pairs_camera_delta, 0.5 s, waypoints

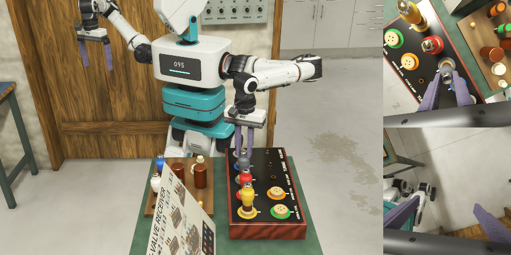R -416 -275 1685, 5 87 50, -87 -21 45, 128. L 180 86 1307, 5 87 49, -91 -17 38, 27. Base. Camera 1724, -5 -87 -50

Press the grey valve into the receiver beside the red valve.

R: position x=+0 y=+0 z=+0 | L: position x=+1 y=+12 z=+7 rotation rx=+0.1 ry=+0.0 rz=+0.0 grip=-27 | base forward=+0 left=+0 turn_left=+0.0
